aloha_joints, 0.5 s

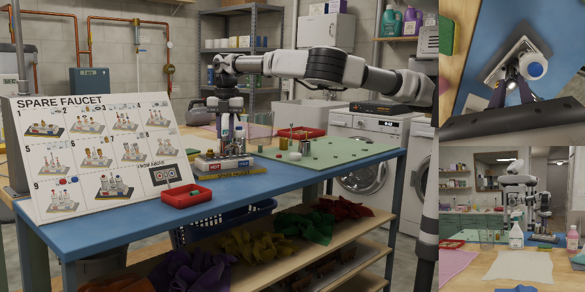R joints -83 102 92 81 78 90 -136, 679 390 983, 0 0 -100, -68 -73 0, 26. Torso joints 649. Base. Camera -339 1082 1208, 82 -54 -21, -55 -84 1
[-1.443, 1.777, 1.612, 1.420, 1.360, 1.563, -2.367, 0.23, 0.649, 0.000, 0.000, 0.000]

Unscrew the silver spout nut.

[-1.442, 1.776, 1.611, 1.419, 1.361, 1.565, -2.343, 0.37, 0.649, 0.000, 0.000, 0.000]
